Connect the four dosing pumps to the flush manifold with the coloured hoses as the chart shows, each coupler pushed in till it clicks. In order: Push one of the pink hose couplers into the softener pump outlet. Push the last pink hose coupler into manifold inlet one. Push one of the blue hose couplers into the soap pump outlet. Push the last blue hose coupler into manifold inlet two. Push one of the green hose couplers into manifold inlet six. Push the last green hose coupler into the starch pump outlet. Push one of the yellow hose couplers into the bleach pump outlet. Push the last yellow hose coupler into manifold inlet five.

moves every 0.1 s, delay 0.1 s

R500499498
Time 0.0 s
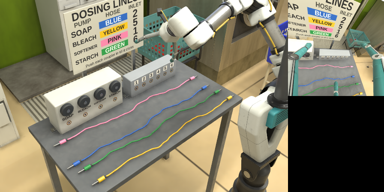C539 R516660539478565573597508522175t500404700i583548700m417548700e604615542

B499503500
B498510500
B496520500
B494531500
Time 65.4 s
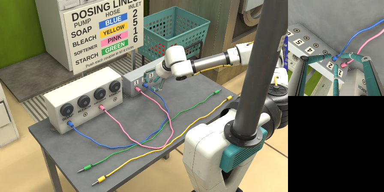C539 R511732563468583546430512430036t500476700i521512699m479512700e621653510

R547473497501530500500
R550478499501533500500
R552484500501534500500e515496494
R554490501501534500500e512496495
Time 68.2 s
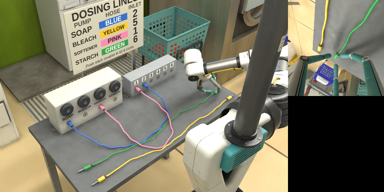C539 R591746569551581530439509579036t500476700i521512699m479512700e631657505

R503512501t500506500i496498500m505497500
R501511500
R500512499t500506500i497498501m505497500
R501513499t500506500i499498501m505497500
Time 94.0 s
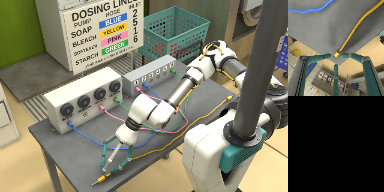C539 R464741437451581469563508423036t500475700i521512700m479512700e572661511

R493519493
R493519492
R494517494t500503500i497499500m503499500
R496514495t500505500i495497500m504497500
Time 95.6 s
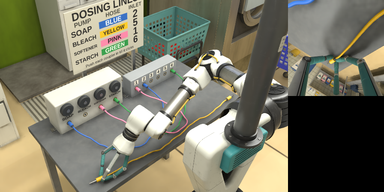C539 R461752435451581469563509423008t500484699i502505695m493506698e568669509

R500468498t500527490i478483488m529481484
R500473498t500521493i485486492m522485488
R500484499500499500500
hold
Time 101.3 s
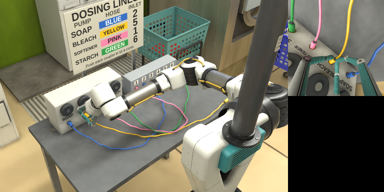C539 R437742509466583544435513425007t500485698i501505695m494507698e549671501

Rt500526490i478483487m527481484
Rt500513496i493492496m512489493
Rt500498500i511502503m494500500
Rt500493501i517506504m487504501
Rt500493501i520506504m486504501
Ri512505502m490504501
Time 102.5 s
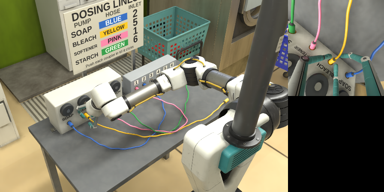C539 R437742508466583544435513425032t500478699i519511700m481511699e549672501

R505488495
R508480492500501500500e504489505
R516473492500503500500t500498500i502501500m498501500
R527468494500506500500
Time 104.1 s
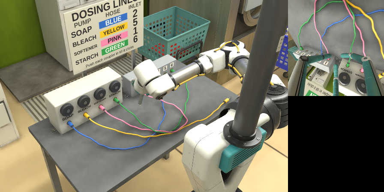C539 R501718522496582557403511476036t500476699i521512700m479512699e589660514

R581498523500525500500e561484495
R581499523500525499500e562491491
R581499523500524500500e562495486
R581499522501524500500e562496483
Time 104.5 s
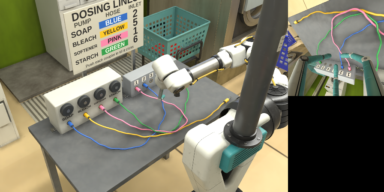C539 R528718530510582556401511503036t500476699i521512700m479512699e609655513

R580502523501524500500e562497480
R579506523501524500500e557497478
R577513523501524500500e554498476
R575522522501524500500e547501476
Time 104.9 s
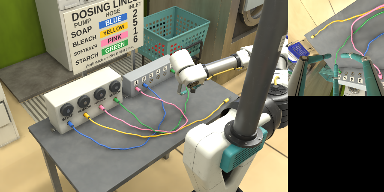C539 R555719537524582552405510529036t500476699i521512700m479512699e628654507

R572530521501524500500e541502477
R570538520501524500500
R566540519501523500500
R560538517501521500500
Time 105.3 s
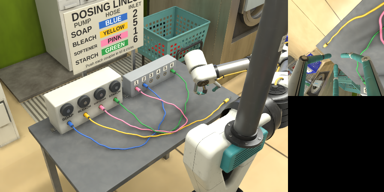C539 R580728545537582544416510553036t500476699i521512700m479512699e642654500

R549531514501517500500
R536523510500512500500
R523514506500508500500
hold
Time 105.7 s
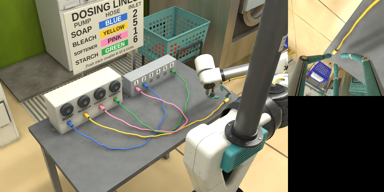C539 R597739550545582536428509569036t500476699i521512700m479512699e648655496

hold
R501499499
hold
hold
hold
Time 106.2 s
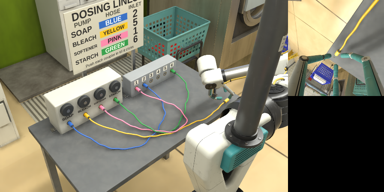C539 R600741550547582534431509572036t500476699i521512700m479512699e649655495

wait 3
R499502497500499501500
R499507496500499502500
R500513496499498502500
R501517498
R502516500499499501500
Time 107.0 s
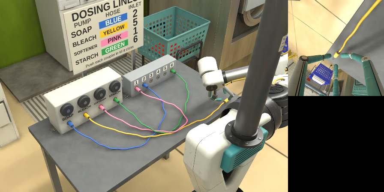C539 R600744550545583534430509571036t500476699i521512700m479512699e649656495

R502513500t500502500i497499500m502499500
R501509500t500504500i495498500m504498500
R501509499t500504500i496498500
R500509499t500504500i496497500m504498500
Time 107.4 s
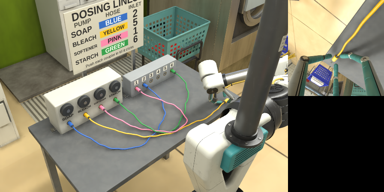C539 R601749550544583534430509570029t500479699i518511700m482510699e649657495

R499509499t500504500i496497500m504498500
R499507498t500504500i497498500
Rt500504500i498498501m504498500
Rt500504500i499499501m504498500
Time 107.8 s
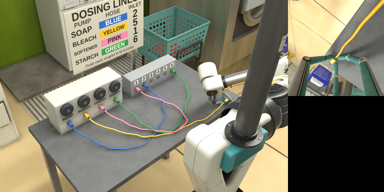C539 R600751550544583534429508570016t500484699i509507698m486508699e648658495

Rt500504500i500498502
Rt500501500i500498502m504498500
R501499499t500499500i500498502m499500500
R501492499t500506498i497497499m506496498
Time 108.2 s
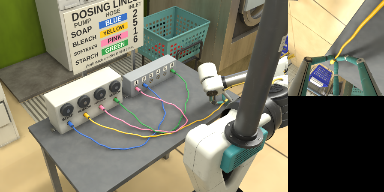C539 R600752550544583534429508570010t500486700i505505699m489507700e648658495

R502483499t500518493i484489491m520488491
R501472499t500528489i472482483m531482484
R500467499t500522492i478485488m522485489
R499473499m520486489
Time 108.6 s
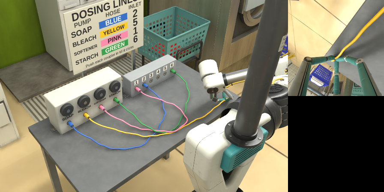C539 R601746550544583534429508570003t500489698i503504697m495505697e650657494

Ri480486489
hold
R500497498
hold
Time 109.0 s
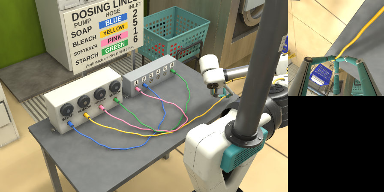C539 R601742550544583534429509570003t500489698i503504697m495506698e651655494

hold
Rt500521492i479485489m521485489
R499498498
R494498494500499500500t500513495i488490493m513490493
R486498488t500498499i505500499m497499499e495499504
R476498480501498500500t500488501i517507502m486506502e489501508
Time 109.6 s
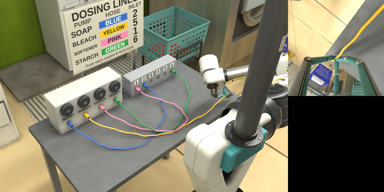C539 R600741549544583534429509570004t500488698i503504697m495505697e651655494

R467498474501497500500t500487501i519508502m484507502
R462497470501496499500i515508502
R461497469501496499500i505503501
R466498472
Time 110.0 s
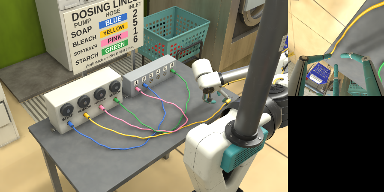C539 R590741542543583537427508568037t500475699i522513699m479512699e646656497

R473498477500498500500t500501500
R483498485500498500500
hold
hold
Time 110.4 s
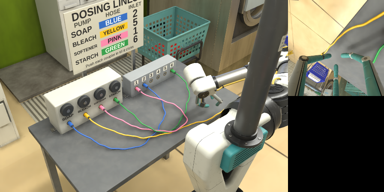C539 R582741535542582538425508566036t500476699i522513700m479512699e639659501

R499499498
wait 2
R505499501500503500500
R513499503500505500500
R526499507500510500500
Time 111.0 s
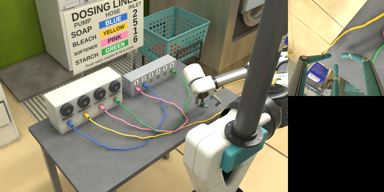C539 R581741535542582538425508566036t500476699i522513700m479512699e639659501

R538499510500514500500
R546499513500518500500
R547499514500518499500
R540499512500516499500
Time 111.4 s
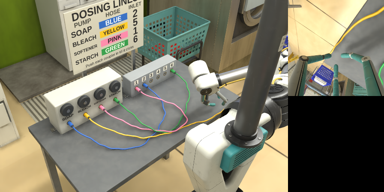C539 R592741538547582532435508575036t500476699i522513700m479512699e644658498

R529498509500511499500
R517498504500507500500
hold
hold
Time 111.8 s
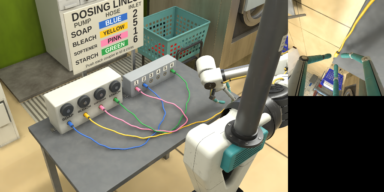C539 R603741541552582524446509584036t500476699i522513700m479512699e649656495

hold
hold
R502503500500499500500
R503507501500498500500
R505514504501497500500e502498499
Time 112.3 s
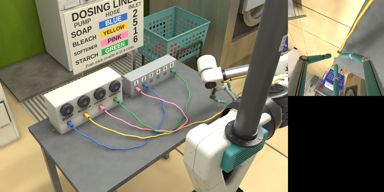C539 R604741542552582524447509584036t500476699i522513700m479512699e649656495

R506518505501496500500e501500499
R506518505501495500500
R505516504t500502500i497498500m502499500
R504514502500497500500t500504500i495497500m504498500
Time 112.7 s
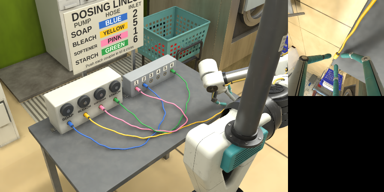C539 R606747544551582526444509583036t500476699i522513700m479512699e649656495

R502513500t500504500i495497500
R500513499t500504500i495497500m504498500
R500513498t500504500i497498500m504498500
R501511499t500504500i500499502m504498500
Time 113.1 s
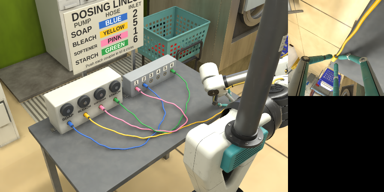C539 R606751544550582527442509581022t500481699i511507698m483510699e649657495

R502508499t500499500i507502503m504498500
Ri510502504m504498500
Rm504498500
Rm503498501
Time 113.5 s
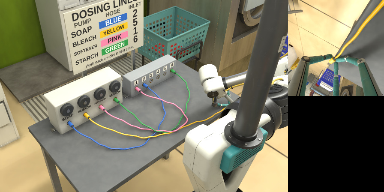C539 R606753544550582528442508581014t500480700i502505695m488508699e649658495

R503503499m503498500
R503496499m504497500
R503487499m505497500
R502476499m501499500
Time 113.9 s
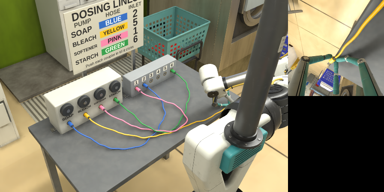C539 R606752544550582527442508581012t500479700i504506696m492505700e649658495

R501469498t500511497i491492496m511493495
R500473498t500521493i476486490m522486488
R499483498t500514496i485491494m514489493
Rt500516494i487491494m515486491
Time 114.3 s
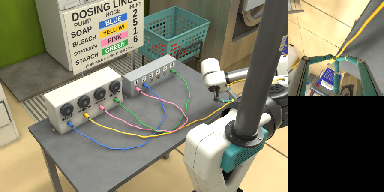C539 R607744545550582527442509581008t500482699i505504697m496505699e651655493

Rt500519493i484489492m519484489
Rt500520493i482488491m520482488
hold
R498497499500499500500
R496496500500497500500m519481488
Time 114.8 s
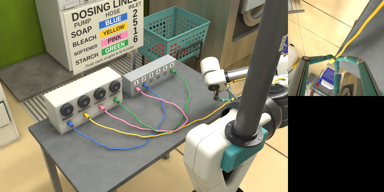C539 R607744544550582527442509581007t500482698i505504697m496505698e651655493

R491494502500493500500
R486491505500487499500
R480488508499482499500i483488491m519480488
R474485511499477500500
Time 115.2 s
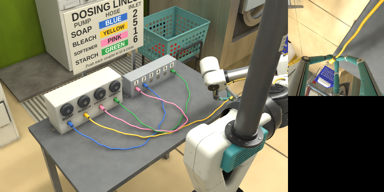C539 R604742546548582531435509575007t500482698i505504697m496505698e651655493

R470484513499473500500
R469485514499472500500i484488492m518479488
R468488515499471500500
R467492516498471500500
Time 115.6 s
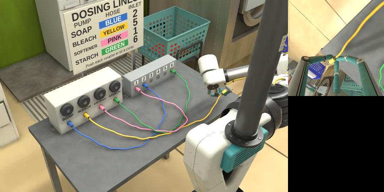C539 R594738551538582542416511554007t500482698i505503697m496504698e651655494

R466495516498470500500
R465496517498470500500m517478488
R465497517499470500500e499496501
R465498517499471500500
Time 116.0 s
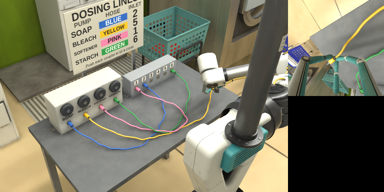C539 R582736558522584550404512524007t500482698i504503697m495504698e650654494

R466498517499471500500
R466498518499471500500t500522492i486489493
R466498518498470500500
R466498519498471500500
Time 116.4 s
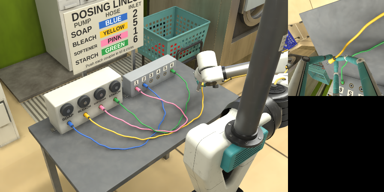C539 R570736564506584553401512492007t500481698i504503697m495503698e649654495

R466499519499471500500
R466499519499471501500i487489493m517477488
R466500519499471501500
R466500519499471501500
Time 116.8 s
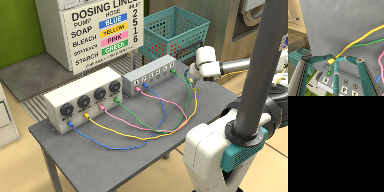C539 R558737570489586551409512460007t500481698i504503697m495503698e647654497

R467502520499473500500
R469504520499476500500t500523492i488490494
R471506519499481500500e479499513
R476507518499487500500
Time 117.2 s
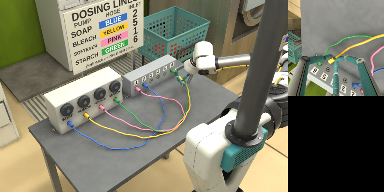C539 R546738576475586544424511436007t500481698i504503697m495503698e643654500

R481506515500492500500
R487505511t500524491i489490494m516476487
R493503506
hold
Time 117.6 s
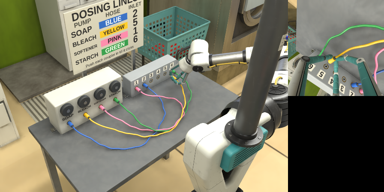C539 R540741581471587541431511429007t500481698i504503697m495503698e636654503

R499500500
hold
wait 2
R498499500500498500500
R496499502499495499500i490489494
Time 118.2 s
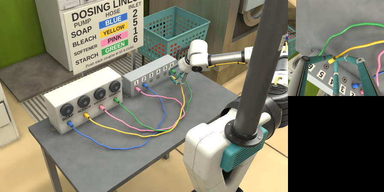C539 R540741582471587541431511429007t500481698i504503697m495503698e635654504

R493500505499493499500
R491500508498493498500
R490499509499495499500i490489495m517477488
R490498509
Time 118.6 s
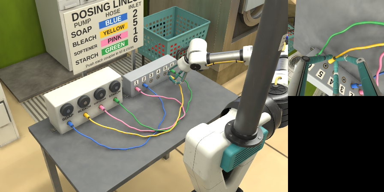C539 R538742583470587538435511425007t500481698i504502696m495503698e633654505

R492498507
R494498505
hold
hold
